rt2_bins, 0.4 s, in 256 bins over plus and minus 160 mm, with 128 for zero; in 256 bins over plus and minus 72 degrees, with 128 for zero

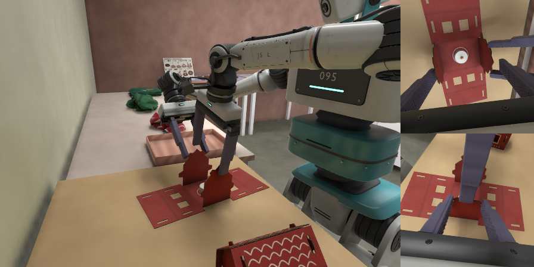R 449 -176 105, -1 71 -70, 100 3 1, 57. L 442 -107 123, 1 -23 -97, 3 -97 23, 128. Base. Camera 757 412 394, -46 -83 -33, -88 48 1

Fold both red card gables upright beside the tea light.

0 128 128 128 128 127 128 61 128 127 86 150 129 128 0 128 128 128
